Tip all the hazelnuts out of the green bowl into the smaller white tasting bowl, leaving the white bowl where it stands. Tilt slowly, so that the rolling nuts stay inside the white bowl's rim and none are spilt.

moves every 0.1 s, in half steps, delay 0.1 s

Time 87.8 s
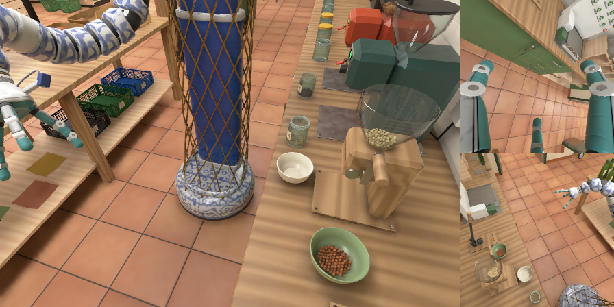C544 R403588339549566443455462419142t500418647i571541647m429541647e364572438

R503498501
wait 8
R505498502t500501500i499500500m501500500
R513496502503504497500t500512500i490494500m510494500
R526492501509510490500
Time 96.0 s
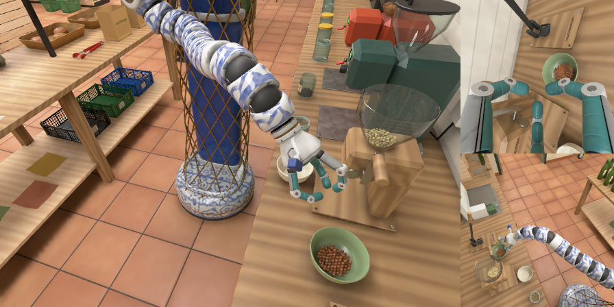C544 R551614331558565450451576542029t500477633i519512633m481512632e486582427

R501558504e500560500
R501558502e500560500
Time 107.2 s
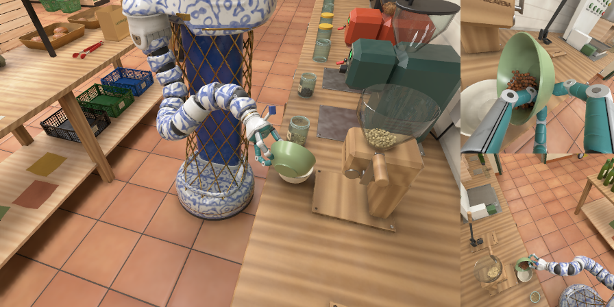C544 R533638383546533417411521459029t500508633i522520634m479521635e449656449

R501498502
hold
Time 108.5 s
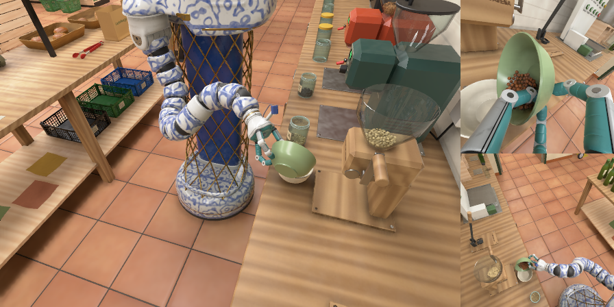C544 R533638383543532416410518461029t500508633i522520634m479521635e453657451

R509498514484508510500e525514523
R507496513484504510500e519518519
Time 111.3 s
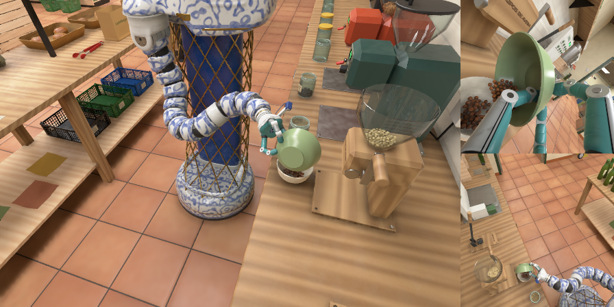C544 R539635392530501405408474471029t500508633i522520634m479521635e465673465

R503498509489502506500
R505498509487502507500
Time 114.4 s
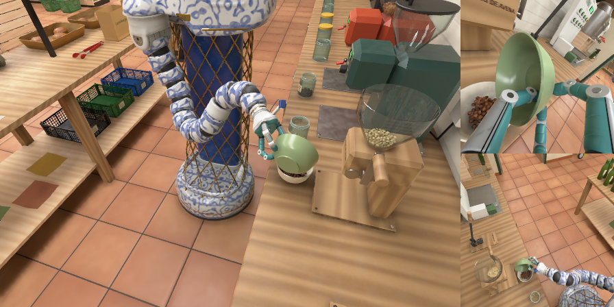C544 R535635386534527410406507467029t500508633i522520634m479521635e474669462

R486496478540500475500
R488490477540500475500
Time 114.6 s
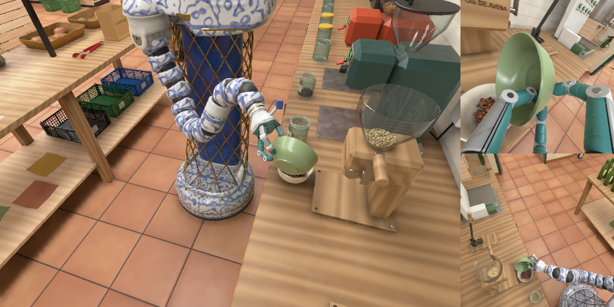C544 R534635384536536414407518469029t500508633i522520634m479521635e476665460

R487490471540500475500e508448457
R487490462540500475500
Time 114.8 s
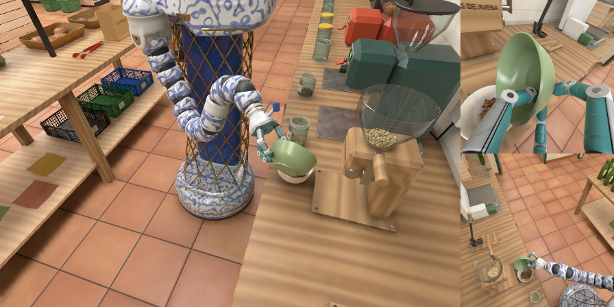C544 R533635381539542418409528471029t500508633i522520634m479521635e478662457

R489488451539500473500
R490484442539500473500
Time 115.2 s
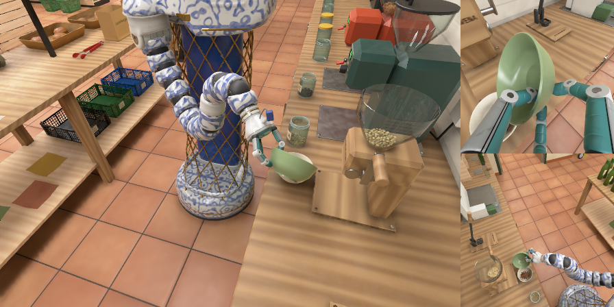C544 R531634374546555430414547480029t500508633i522520634m479521635e478653448

R493486415537500474500
R497492414537500474500
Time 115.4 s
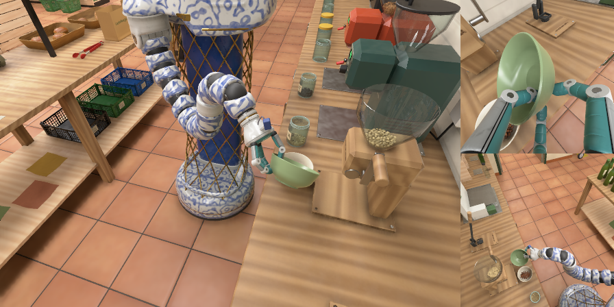C544 R531633367550559437418556487029t500508633i522520634m479521635e477647442

R501494419536504475500
R507504425533510473500
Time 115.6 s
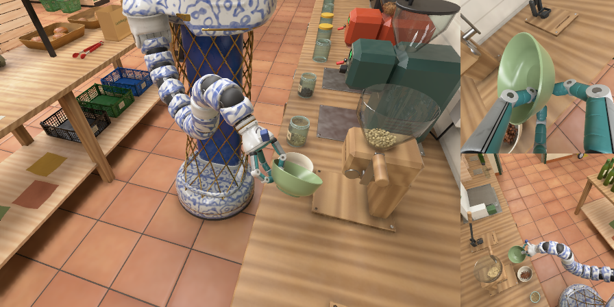C544 R531633360554562443422562494029t500508633i522520634m479521635e474641434

R518510432530516472500
R524518436529524473500
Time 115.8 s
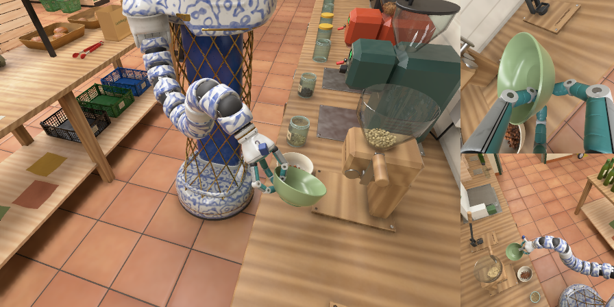C544 R532634353558564449426568502029t500508633i522520634m479521635e470637428

R533522444527528474500
R534524447525530474500
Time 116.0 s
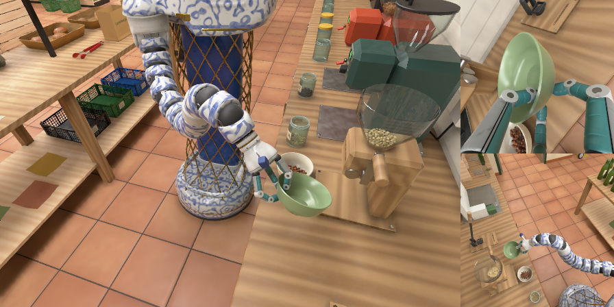C544 R534635348559564452432572513029t500508633i522520634m479521635e468634424

R538530451523530475500
R540536452522528477500
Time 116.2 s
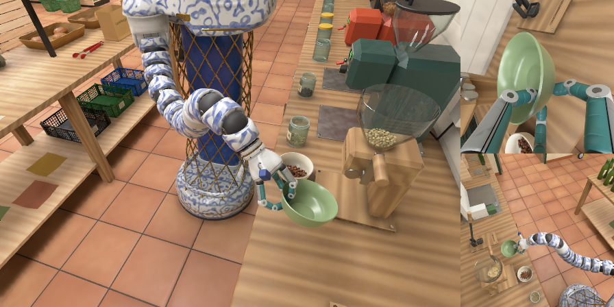C544 R537637343560564452439575524029t500508633i522520634m479521635e469633421

R545544452517524481500
R545546452512518485500
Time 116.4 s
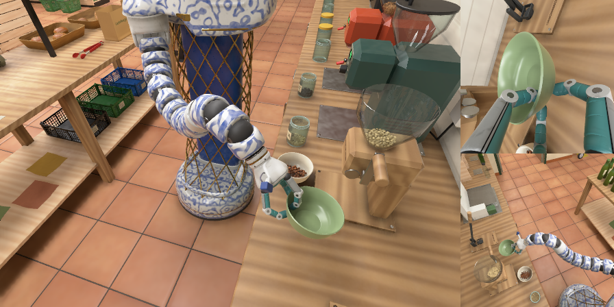C544 R540640338560564452446577534030t500508633i522520634m478521635e469632420

R546556456507512489500
R545562459
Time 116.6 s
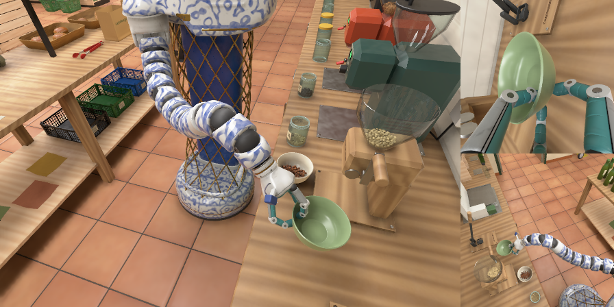C544 R544644334560564451451577541030t500508633i522520634m478521635e470631418

R542566464
R537560468e520500484
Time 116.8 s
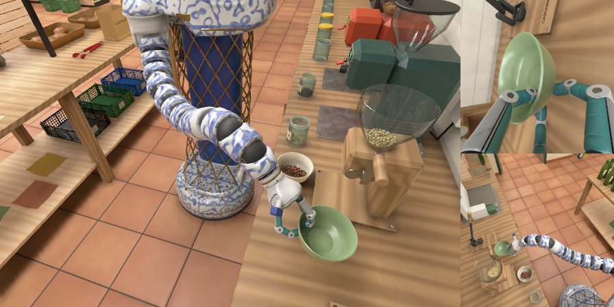C544 R548650330560563451454577544030t500508633i522520634m478521635e472630416

R526548478
R517540488
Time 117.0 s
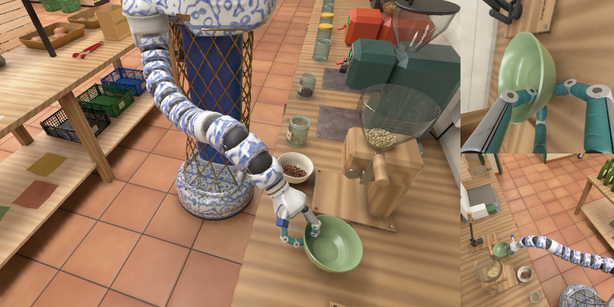C544 R552655327560563451454577544030t500508633i522520634m478521635e473629414

R506534494
R504524501
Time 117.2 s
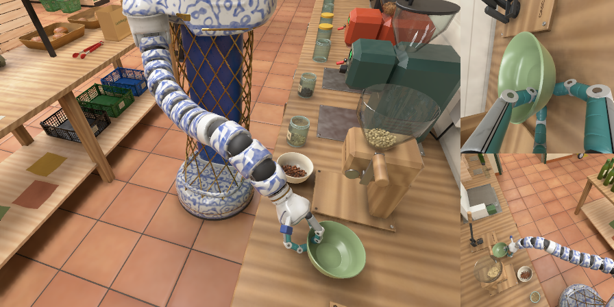C544 R553659325560563451454578544030t500508633i522520634m478521635e474629414

R501514502
R501508502
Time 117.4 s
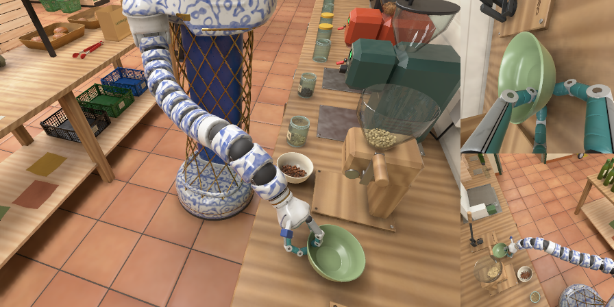C544 R554662325560563451455578544030t500508633i522520634m478521635e475631414

hold
hold
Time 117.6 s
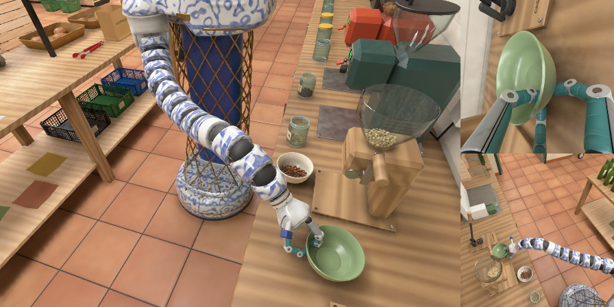C544 R554662325560563450455578543030t500508633i522520634m478521635e475632414

hold
Rt500494505
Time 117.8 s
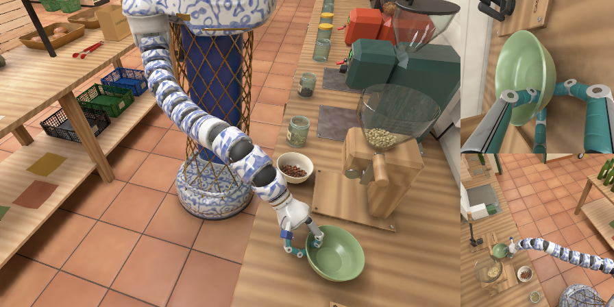C544 R554663325560563450455578543030t500508633i522520634m478521635e475632414

Rt500485509
Rt500488505
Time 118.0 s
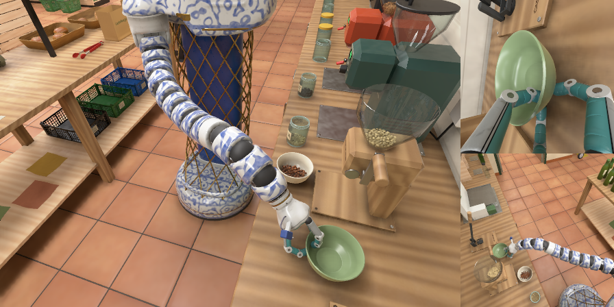C544 R554663325560562450455578543028t500507634i522519634m478520635e475632414

Rt500490502i497495498m502495498
Rt500490501m501498499
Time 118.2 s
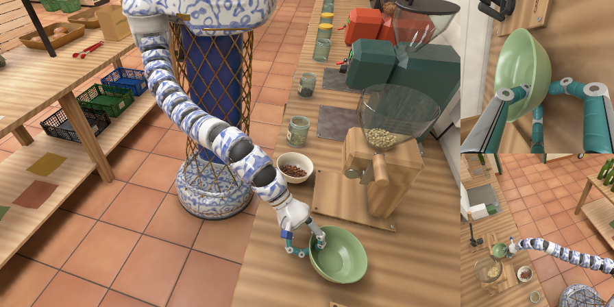C544 R554663325560562450455578543019t500496640i521512633m478513634e475632414

Rt500490501i499499499
Rt500490501
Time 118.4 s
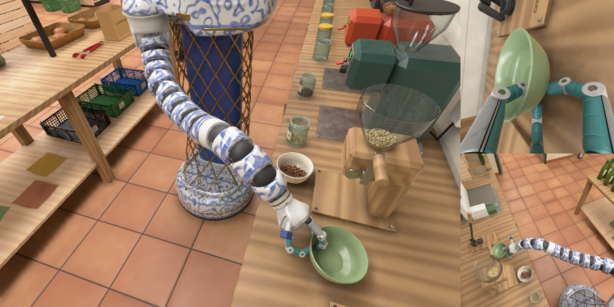C544 R554663325560562450455578543021t500491640i520511632m479512633e475632414

Rt500490501
Rt500489501
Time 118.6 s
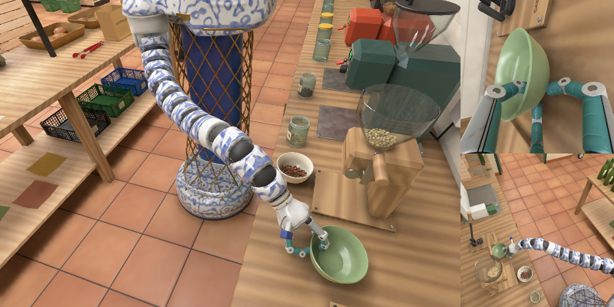C544 R554663325560562450455578543025t500484641i520511632m479512633e475632414

Rt500488501
Rt500488501
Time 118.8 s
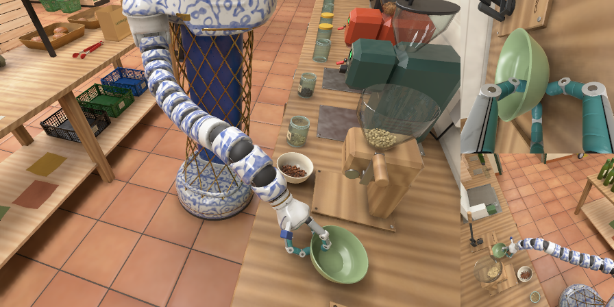C544 R554663325560562450455578543030t500477641i520511632m479512633e475632414

Rt500491500
hold
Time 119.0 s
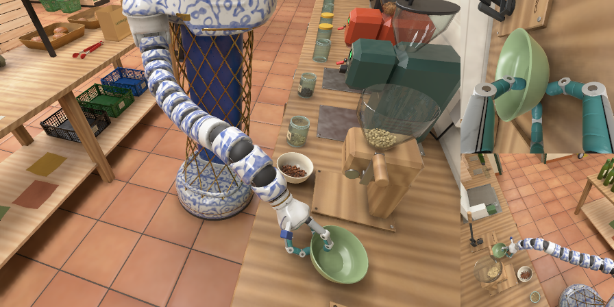C544 R554663325560562450455578543035t500470642i520511632m479512633e475632414

Rt500499499
R499496503t500501500
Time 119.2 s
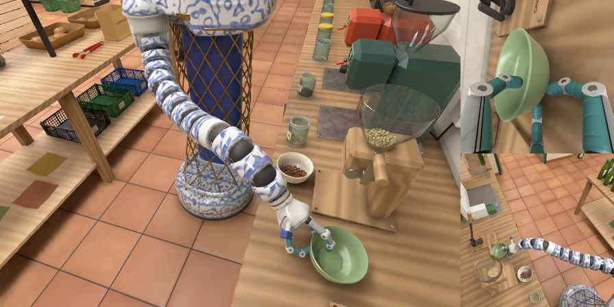C544 R554663325560562450455578543038t500465642i520511632m479511633e475632414

R498490505m501500500
R493478509t500498500i502501500m498501500
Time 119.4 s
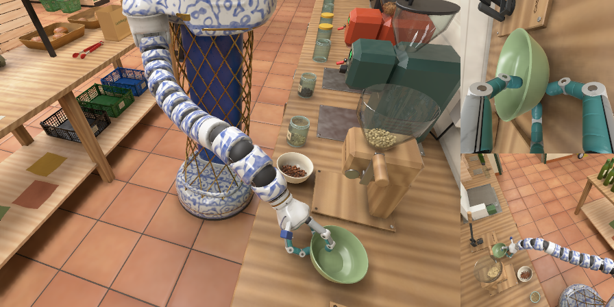C544 R554663325560562450455578543038t500466641i520511632m479512633e475632414

R488462513t500495500i504502500m496502500
R483448517t500492497i510506503m490505502
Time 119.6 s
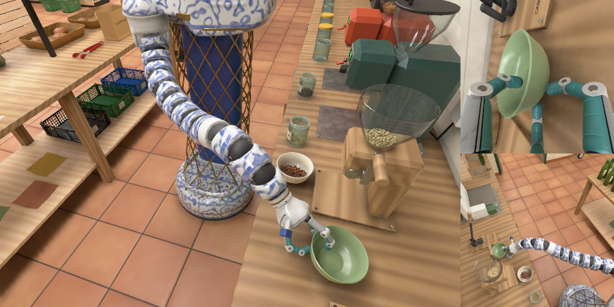C544 R553661326560562450455578543040t500465642i521512632m478512633e475632414

R481438517t500491502i522513515m480511513
R478432521t500487507i525515515m479512513
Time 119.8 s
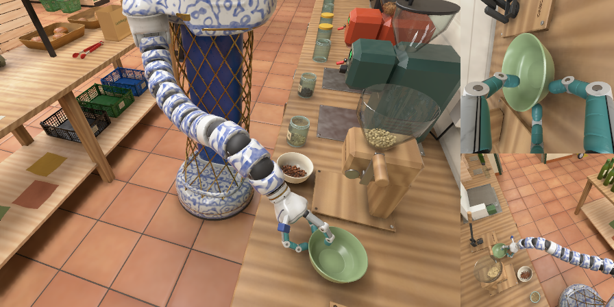C544 R552657327560562450455578543053t500460640i527515634m472516635e474632415

R471434525t500491507i513508509m488508509
R463432532t500495503i502501501m498502502
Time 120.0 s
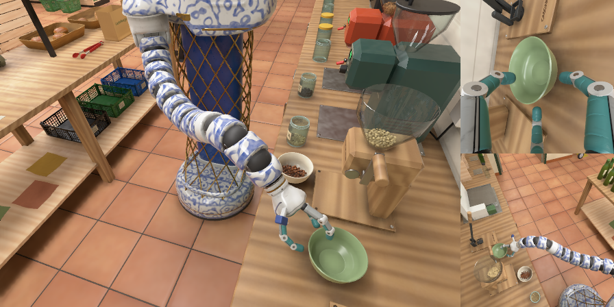C544 R550652329560562450455578543083t500451646i544526647m457524646e473631416

R451432543t500500499i497498500
R445436549t500502499
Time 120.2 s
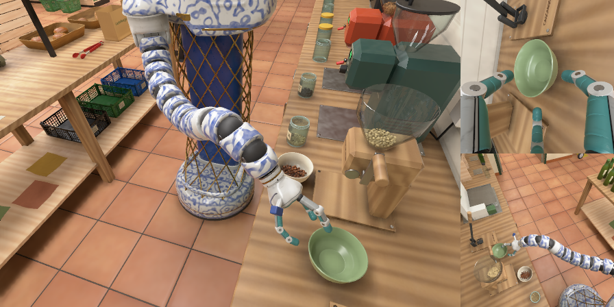C544 R547646331560562450455578543085t500449648i544525647m457525647e472631417

R442440552
R448448546
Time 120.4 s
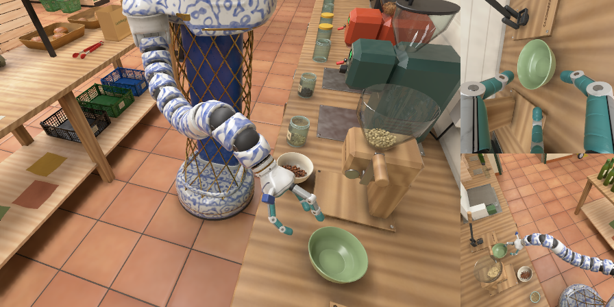C544 R542640336560562450455578543083t500450647i543525647m457525647e471632418

R463462534
R478480521
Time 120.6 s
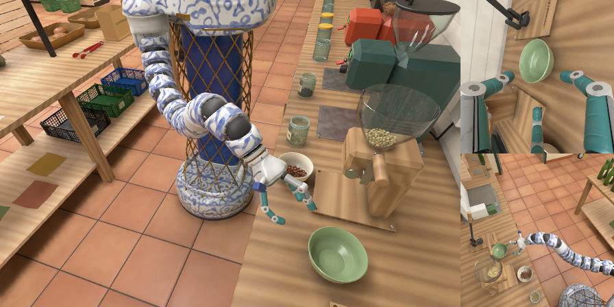C544 R538636340560562450455579543082t500451647i542525647m457525647e469633420

R489490510
hold
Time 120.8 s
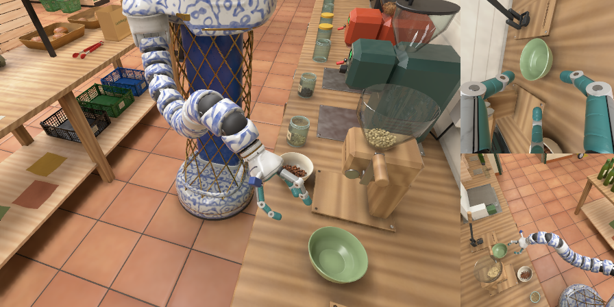C544 R536635341560562450455578543082t500451647i542524647m457525647e468633421

hold
hold
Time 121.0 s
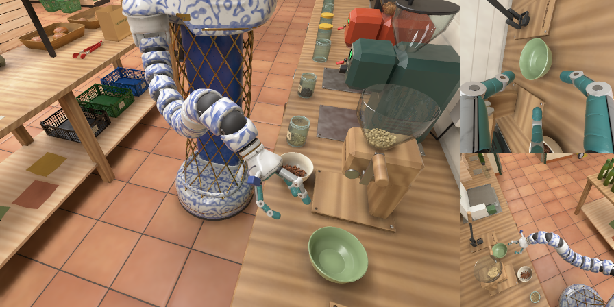C544 R536634341560562450455578543082t500451647i542524647m457525647e468632421

hold
hold
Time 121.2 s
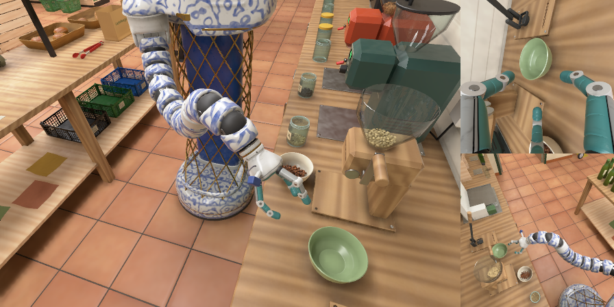C544 R536634341560562450455578543082t500451647i542524647m457525647e467632421

hold
hold
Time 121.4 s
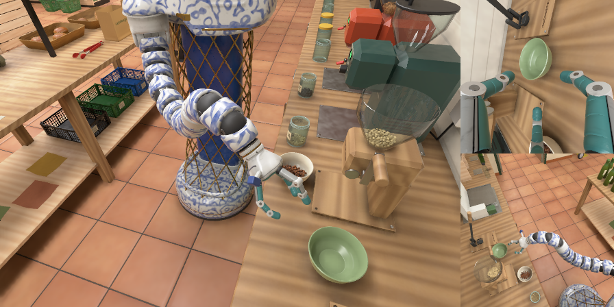C544 R535634341560562450455578543082t500451647i542524647m457525647e467632421

hold
hold
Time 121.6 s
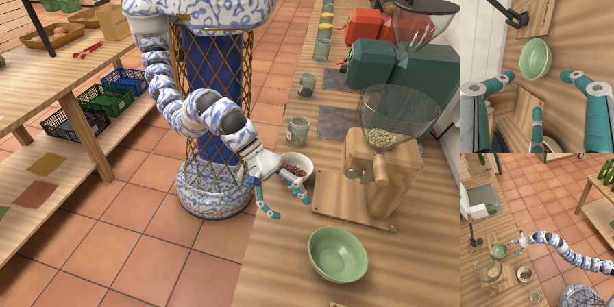C544 R535634341560562450455578543082t500451647i542524647m457525647e467632421

R501498502
done
